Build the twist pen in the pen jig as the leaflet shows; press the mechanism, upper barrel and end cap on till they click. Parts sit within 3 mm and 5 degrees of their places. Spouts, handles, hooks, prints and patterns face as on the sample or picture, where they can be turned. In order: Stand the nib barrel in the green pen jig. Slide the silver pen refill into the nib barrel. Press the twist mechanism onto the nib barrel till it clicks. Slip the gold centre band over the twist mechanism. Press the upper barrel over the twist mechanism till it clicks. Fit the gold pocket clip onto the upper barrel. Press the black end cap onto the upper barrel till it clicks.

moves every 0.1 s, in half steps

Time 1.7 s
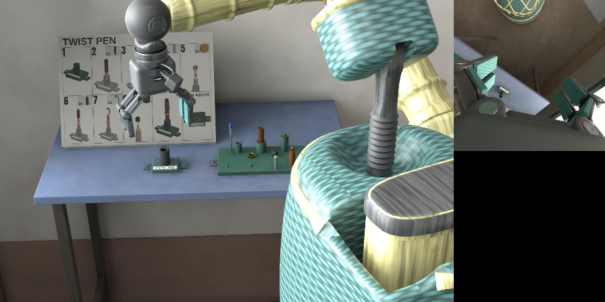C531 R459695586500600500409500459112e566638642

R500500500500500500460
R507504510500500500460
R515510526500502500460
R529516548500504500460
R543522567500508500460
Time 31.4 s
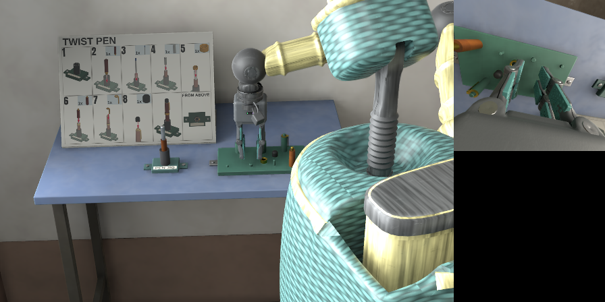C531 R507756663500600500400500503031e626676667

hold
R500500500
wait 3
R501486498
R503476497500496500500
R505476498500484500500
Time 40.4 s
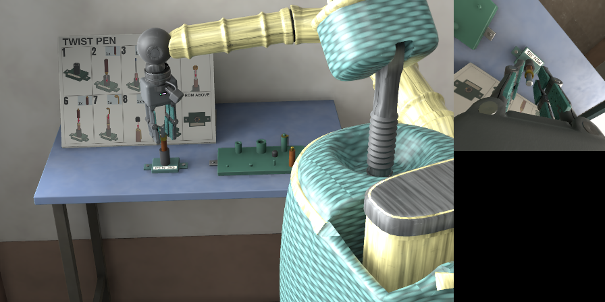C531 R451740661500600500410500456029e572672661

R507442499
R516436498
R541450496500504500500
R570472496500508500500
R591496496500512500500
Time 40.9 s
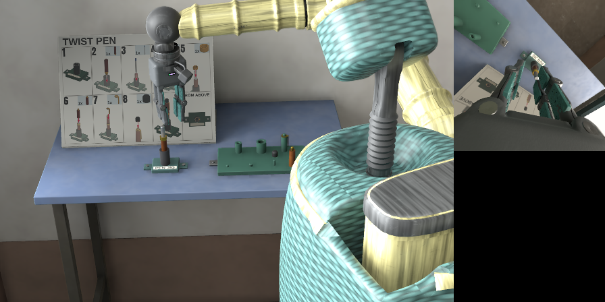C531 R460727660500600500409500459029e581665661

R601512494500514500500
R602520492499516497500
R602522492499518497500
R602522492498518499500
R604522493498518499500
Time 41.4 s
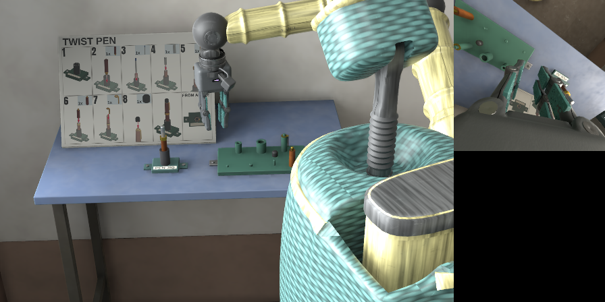C531 R487731659499600500404500473029e608664664

R604522493498518499500
R601524494499518497500
R601524494499518497500e597516492
R600524491501516498500e599520489
R593524493500514500500
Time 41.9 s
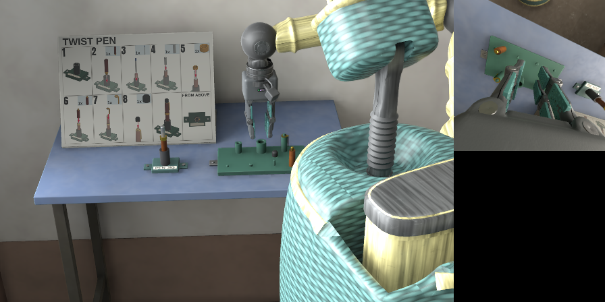C531 R515738657499600501401499489029e636667662

R581524494498512499500
R565522496499508497500
R550520496499506497500
R530516496
R516510498
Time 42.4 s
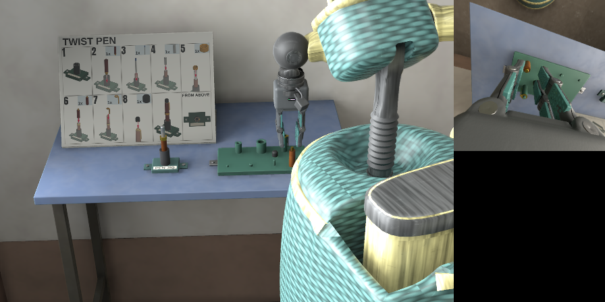C531 R532743656500600500400500497029e652671658

R504506500
R500502500
hold
hold
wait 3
R501514498
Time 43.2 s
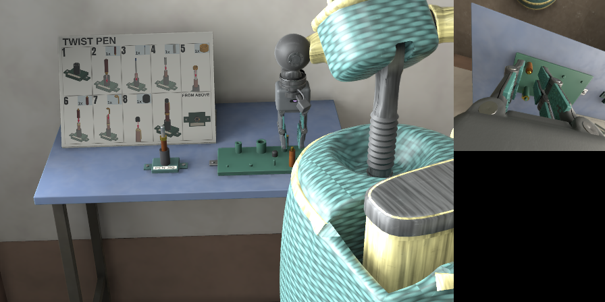C531 R532744656500600500400500496029e652671658

R503530499
R502538501
R500534500
R498526499
R498516499
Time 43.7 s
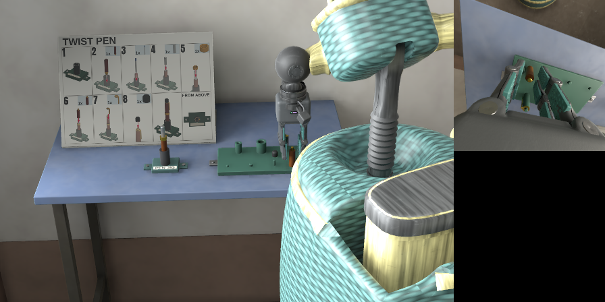C531 R533752656500600500400500496029e652674659

hold
hold
R500498500500500500471
R500500500
hold
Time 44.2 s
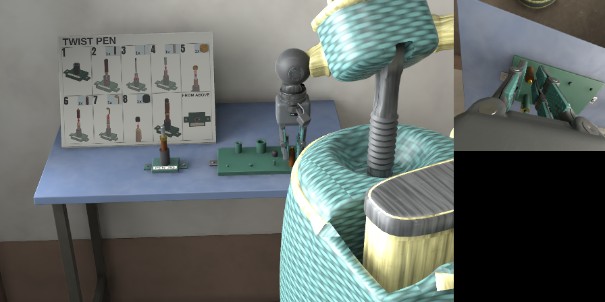C531 R533753656500600500400500496012e652675660

hold
hold
hold
R494486499
R483470499
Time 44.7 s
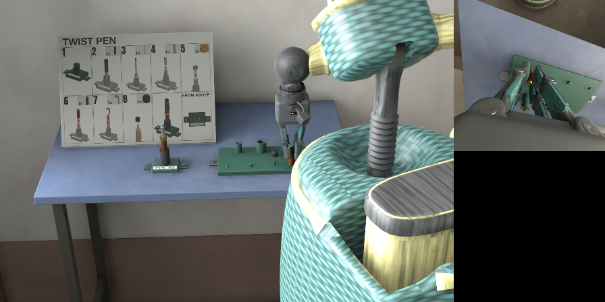C531 R532751656500600500400500496012e652674660

R455458502e461482509
R429456504
R410458506
R401458507
R397458505
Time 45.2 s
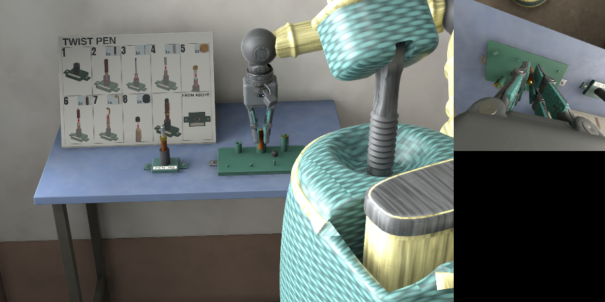C531 R510740657501600500400501496011e633667663

R396462507
R396464507
R396464507e403490501
R396466507
R396468507
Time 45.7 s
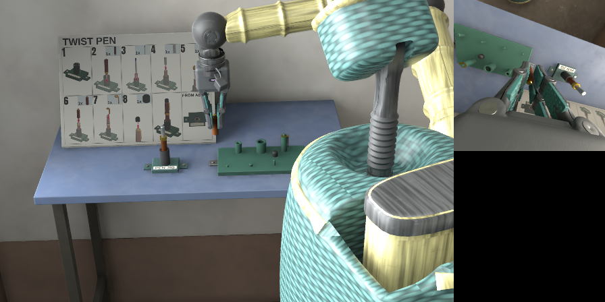C531 R485731659501600499400501496011e605663663

R396468507
R399468506
R405472507
R419476506
R437484505
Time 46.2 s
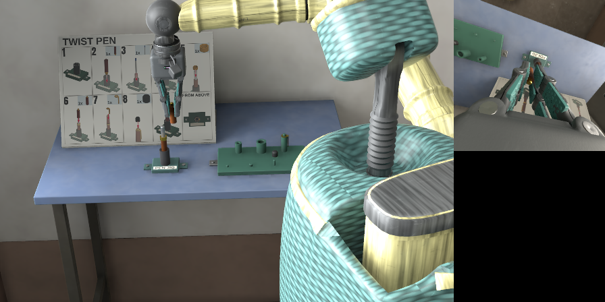C531 R457723661501600500400501496011e579661659

R453490503
R471500502
R487506501
R497506501
hold
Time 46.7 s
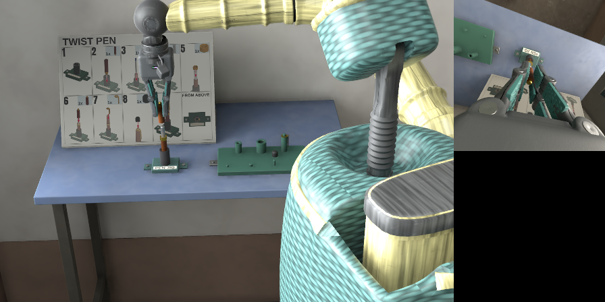C531 R451723661500600500400500496011e572661657

hold
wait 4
R500508500
R501516498
R501524498
R500526500
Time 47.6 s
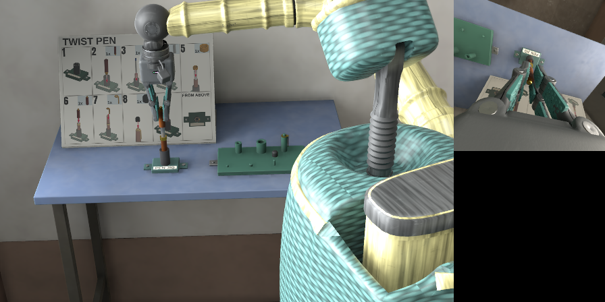C531 R451727661500600500400500496011e572663658

R500526500
R498528499
R498528499
R500528500
R500532500
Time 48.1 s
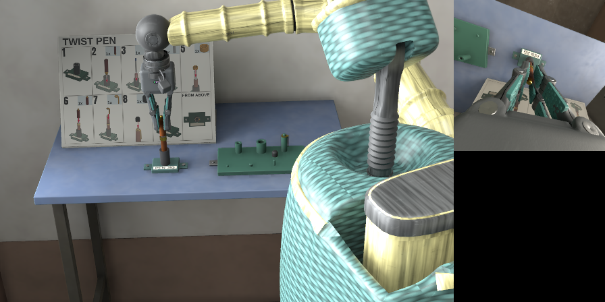C531 R451733661500600500400500496011e572666659

R499532502
R499532502
R499538502
R499538502
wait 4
R499528502
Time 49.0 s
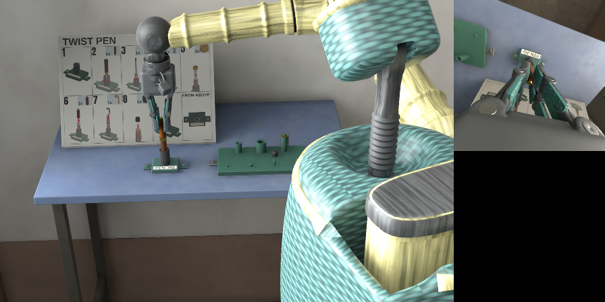C531 R451734661499600501400499496011e572667659

R499516502
R500506500
R502496501
R503490499
R501488498
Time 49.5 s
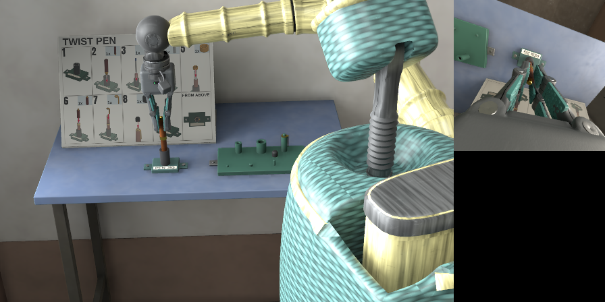C531 R451733661500600500400500496011e572666659

R500492500
hold
hold
hold
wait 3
R501506498
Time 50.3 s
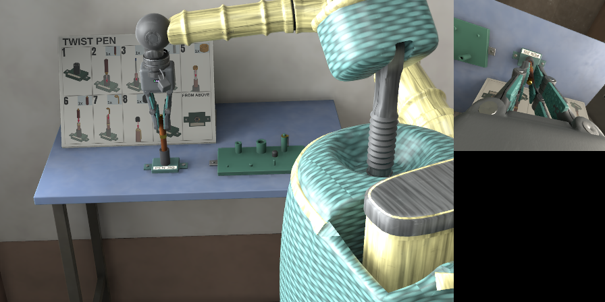C531 R451732661500600500400500496011e572666659

R501512498
R500510500
R500504500500500500520
hold
hold
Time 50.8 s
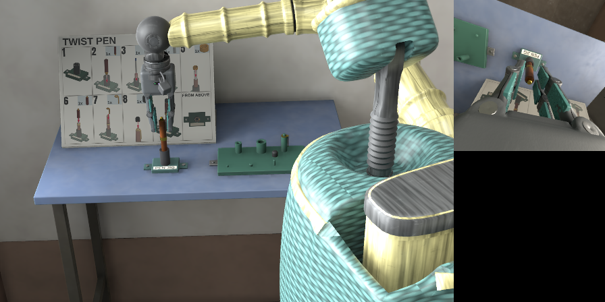C531 R451734661500600500400500496032e572666659

hold
R500496500
R500480500
R503462499
R511444500
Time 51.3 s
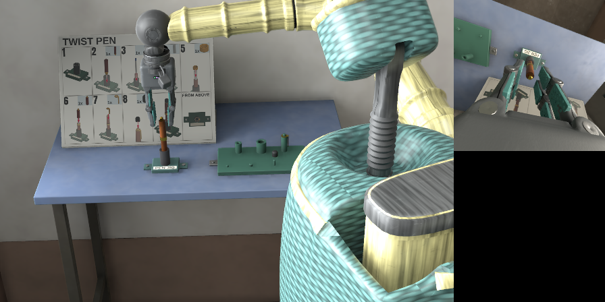C531 R452728661500600500400500496032e573664659

R524438504
R550456511
R572482514
R588508519
R594526519
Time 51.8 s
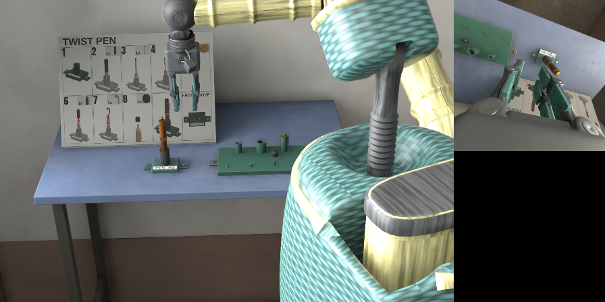C531 R469722665499600500400499496032e588660660

R594532519
R594532519
R594532519
R594532519
R594532519
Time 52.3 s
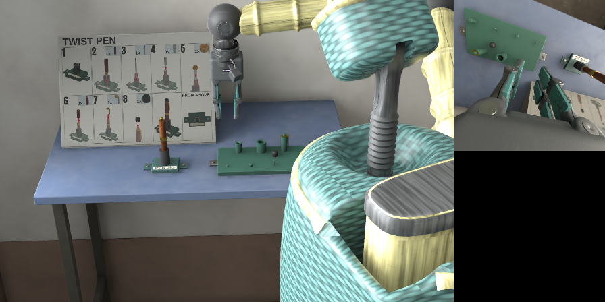C531 R495731671499600500400499496032e614664664

R596532520
R594534519
R590534520
R582532518
R574530515
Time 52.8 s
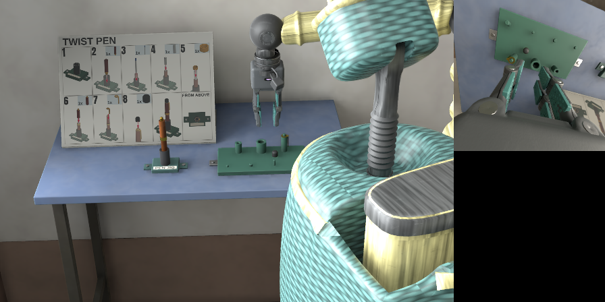C531 R520740676499600500400499496032e638670662

R561526511
R544522508e542522494
R526518505
R514514504
hold
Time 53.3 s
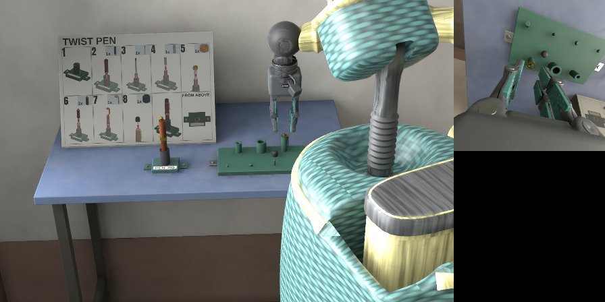C531 R529745678500600500400500496032e648674661

hold
hold
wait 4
R500512500
R502524501
R502526501
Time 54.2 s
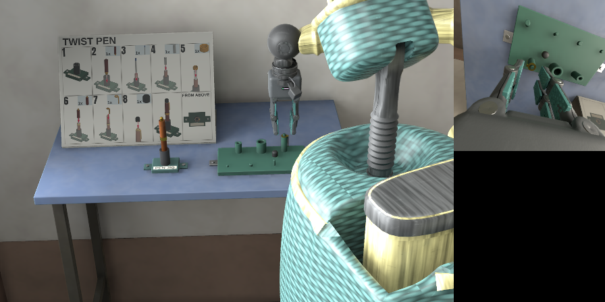C531 R529748678500600500400500496032e648675661

R500518500
hold
hold
R500498500500500500481
R500500500
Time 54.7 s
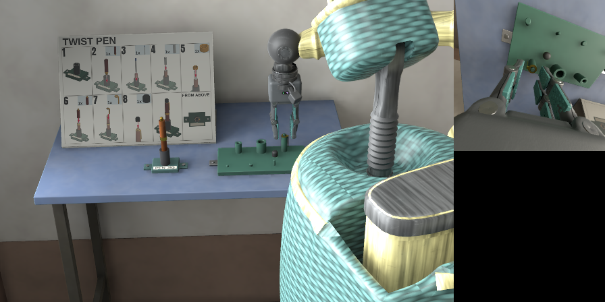C531 R529750678500600500400500496031e648676661

hold
hold
hold
hold
R500480500
R500458500
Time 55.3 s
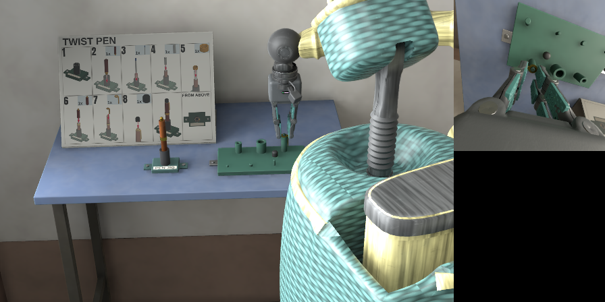C531 R529749678500600500400500496018e648676661

R499442497
R499444497
R494454499
R486466498
R461470494
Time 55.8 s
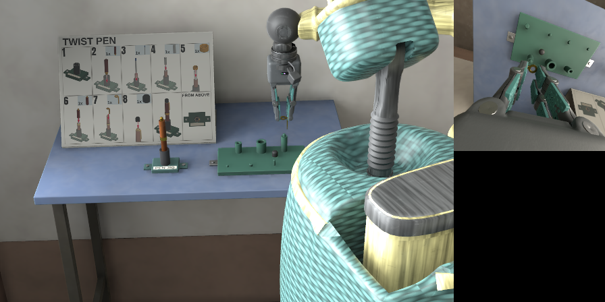C531 R528736678500600500400500496018e647670660

R435470489
R413472484e419482515
R401474483
R396474483
R396474483
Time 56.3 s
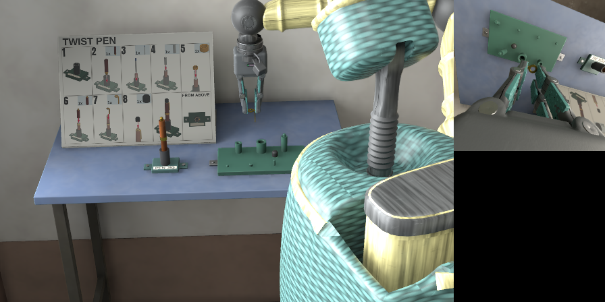C531 R505728674501600500400501496018e625664663

R394474482
R396476483
R397478481
R397478481
R396478483
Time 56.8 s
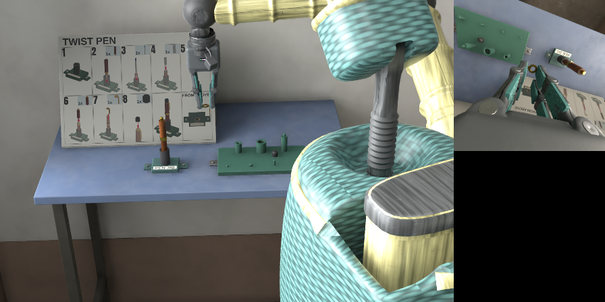C531 R476722669501600500400501496018e597660662

R400478485
R412482486
R427486488
R446494489
R464500493
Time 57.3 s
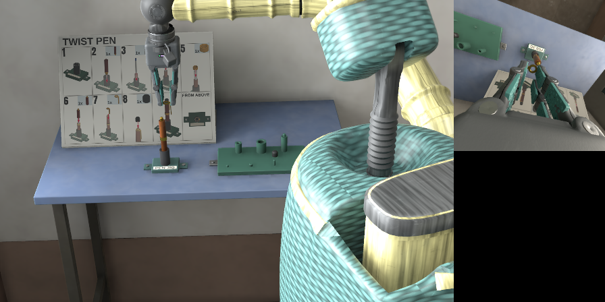C531 R454718666500600500400500496018e575659657

R481508498
R494512499
hold
hold
hold
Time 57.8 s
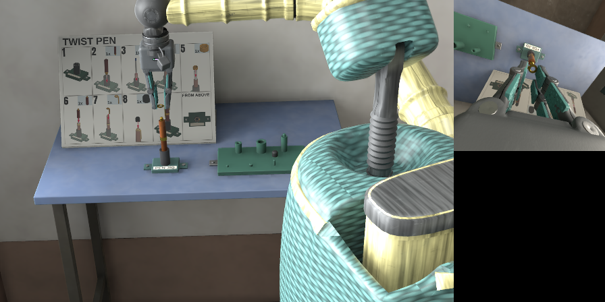C531 R452719665500600500400500496018e572660657

R500500500
hold
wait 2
R500508500
R500516500
R500524500
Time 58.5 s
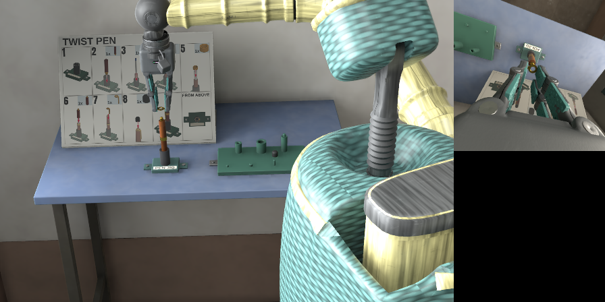C531 R452722665500600500400500496018e572661657

R500526500
R500528500
R500526500
R501522498
R501516498
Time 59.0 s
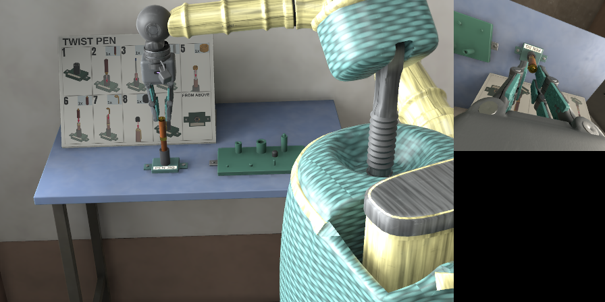C531 R452729665500600500400500496018e572664658

R500508500
hold
hold
hold
R498500499500500500510
hold
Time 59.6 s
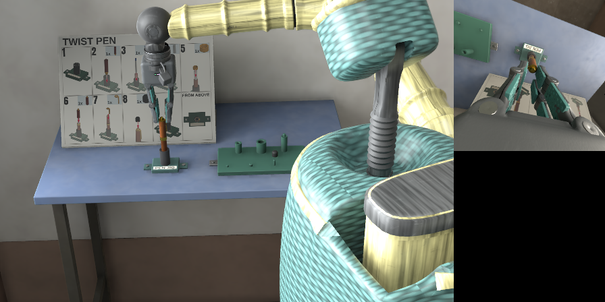C531 R452729665500600500400500496023e572664659

hold
hold
R503488499
R504470500
R516458498
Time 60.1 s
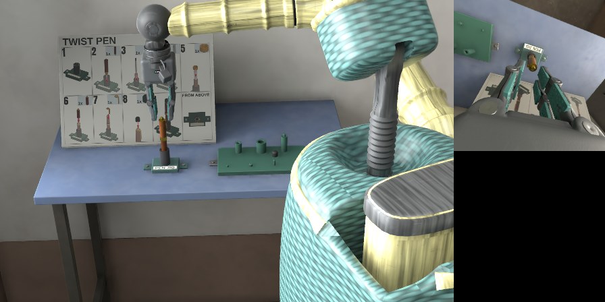C531 R452727665500600500400500496028e573663658

R534458497
R557474499
R579502500
R592528499
R595540498
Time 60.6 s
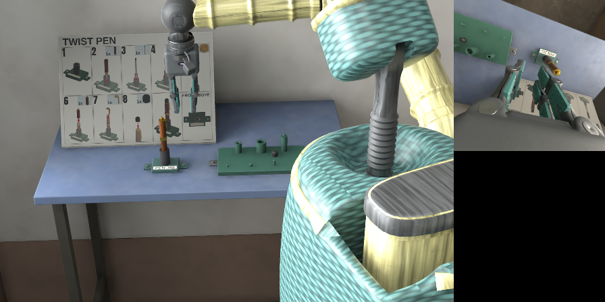C531 R469724665500600500400500496028e590660661

R593542497
R595544498
R595544498
R593544497
R592544499
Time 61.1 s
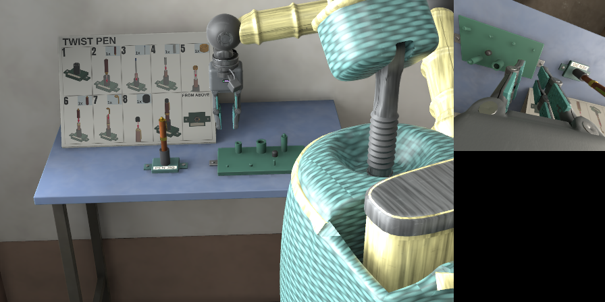C531 R495736665499600500400499496028e615665664

R592544499e589530502
R589544497
R580542498
R566536498
R551530498
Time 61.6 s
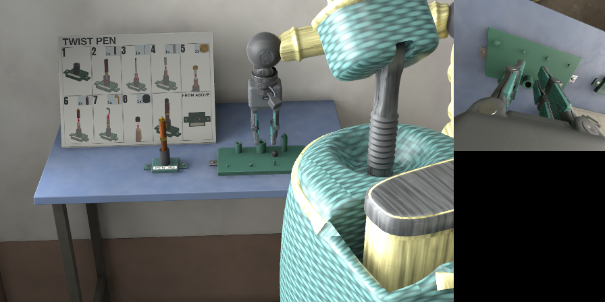C531 R517747664499600500400499496028e637671663

R535524500
R520518500
R509510500
R501504498
hold
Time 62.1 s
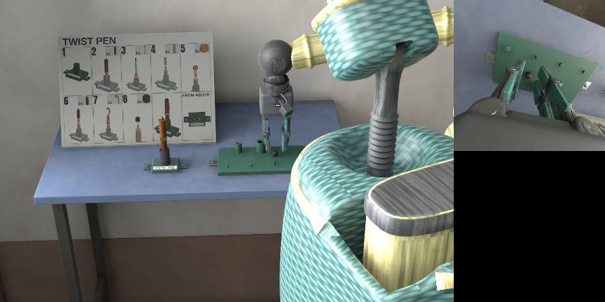C531 R523751664500600500400500496028e642674662

hold
hold
R500500500
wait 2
R498512499
R498526499
R498532499
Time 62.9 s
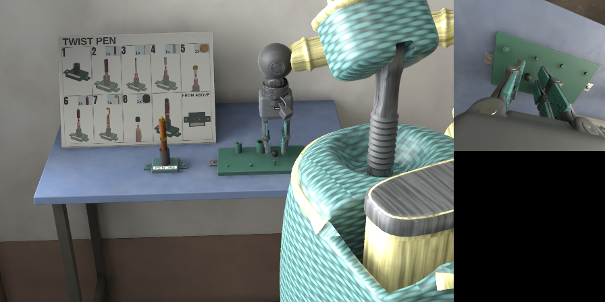C531 R523754664500600500400500496028e642675663

R500530500
R500522500
R500514500
hold
hold
